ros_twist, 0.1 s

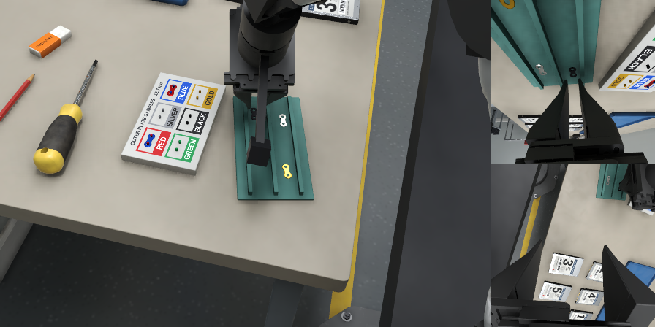R 244 -171 217, 11 21 -97, 93 32 17, 75. L 364 -25 28, 16 -48 -86, 94 33 -1, 13. Camera 255 495 548, 14 -62 -77, -95 -29 6

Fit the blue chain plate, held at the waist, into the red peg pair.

right_twist: {linear: {x: 0.000, y: 0.000, z: 0.000}, angular: {x: 0.00, y: 0.00, z: 0.00}}
right_gripper: {position: 0.075}
left_twist: {linear: {x: 0.000, y: -0.004, z: -0.004}, angular: {x: -0.02, y: 0.03, z: 0.00}}
left_gripper: {position: 0.013}
